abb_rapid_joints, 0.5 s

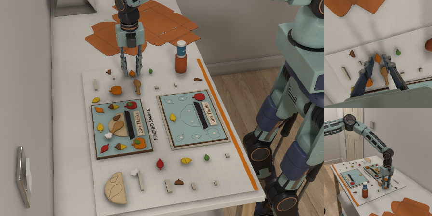R joints 2 73 -45 74 55 55 33, 565 -270 35, 0 1 -100, -100 1 0, 34. Torso joints 440. Base. Camera 711 1060 1018, -14 -74 -66, -98 20 -1
MoveAbsJ [1.8,72.5,-44.5,74.4,55.2,55.1,32.8], vmax, fine, tool0;
g_MoveTo 34.0;
Set_torso [440.1];
Set_base [0.0,0.0,0.0];

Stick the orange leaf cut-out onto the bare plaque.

MoveAbsJ [1.8,72.6,-44.5,74.5,55.3,55.0,33.1], vmax, fine, tool0;
g_MoveTo 14.1;
Set_base [-0.1,-0.1,0.0];
